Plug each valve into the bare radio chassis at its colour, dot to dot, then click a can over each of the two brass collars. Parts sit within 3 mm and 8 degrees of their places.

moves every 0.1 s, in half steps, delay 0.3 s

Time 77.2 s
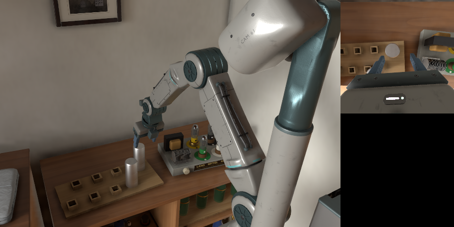C530 R479694522481593532585499553072e526580448

hold
R500500500
hold
hold
hold
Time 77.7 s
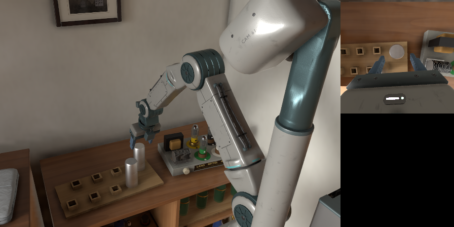C530 R477695522480593532585500553072e524581449

R496524508
R492548514
R488568520
R486570522500500500492
R488562518
R492546514
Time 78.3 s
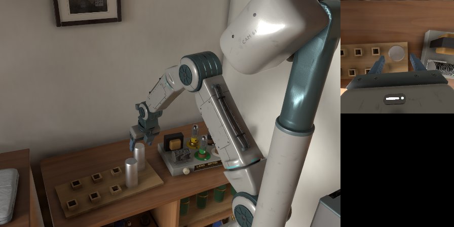C530 R476700523480593532585500553072e522585451

R496522506
R500506502
R500500500
R500500500500500500460
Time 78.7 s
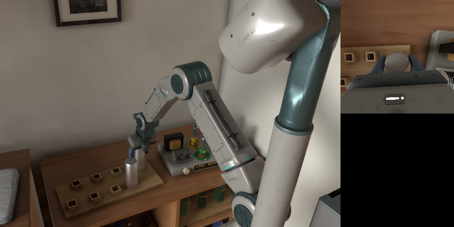C530 R474713527481593531585500553064e518594458

R500500500500500500460
R500500500500500500460
R500500500500500500490
R500498500500500500490
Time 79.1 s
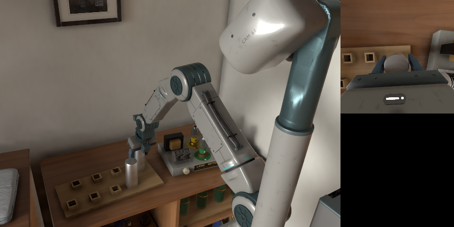C530 R473713527480593532585500553050e517595458

R500488500500500500490
R502474500
R504450502
R508426504500502500500
R524412512500506500500
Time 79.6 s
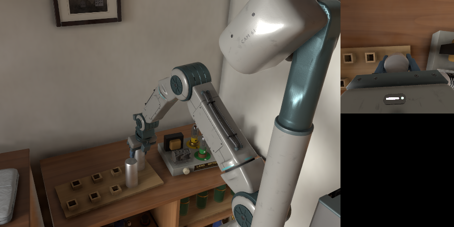C530 R473713527480593532585500553050e518594458

R542408521500508500500
R558416531500512500500
R569428537500514500500
R579440541500514500500
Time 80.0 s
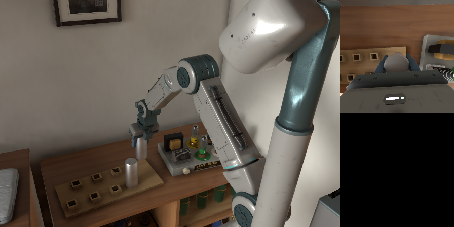C530 R477696529481593532586500550050e522587454

R585450543500512500500
R589456545500512500500
R591462547500514500500
R593466549500514500500
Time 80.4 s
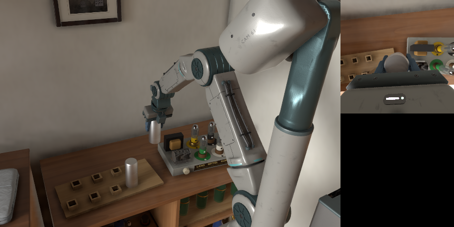C530 R492682537484593534591500542050e531579451

R595472549500514500500
R595476549500514498500
R595478549500514498500
R595480549500514500500
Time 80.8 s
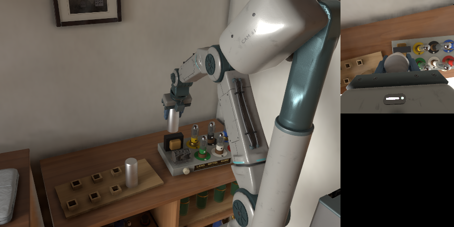C530 R511674547487593535594500533050e540577452

R597480549500514500500
R597482547500512500500
R597484549502512500500
R597486549502514500500
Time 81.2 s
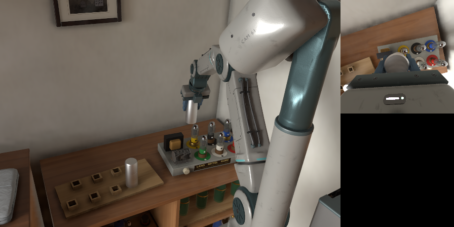C530 R529670556491593536597500525050e548579456

R597490549500514500500
R595494549500514500500
R595500549500514500500
R587514543500512500500
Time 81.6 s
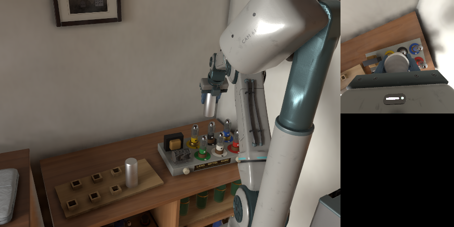C530 R552666568495593537599500514050e556583462

R573526537502508500500
R546530523502504500500
R520526510
R504516502500502498500
